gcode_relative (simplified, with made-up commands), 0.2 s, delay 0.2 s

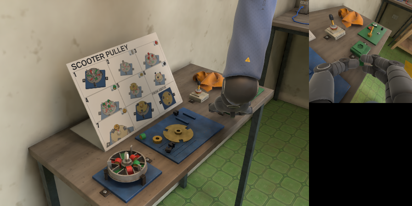R 552 -278 45, 29 -70 -65, -86 -49 13, 4, tips 0 -15 159, 15 9 159, -15 15 161. Base. Camera 194 655 642, 52 -68 -51, -79 -61 1

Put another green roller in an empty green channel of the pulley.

G91 G1 X13.1 Y42.6 Z10.4 A2.9 B1.6 C3.2 S0.0
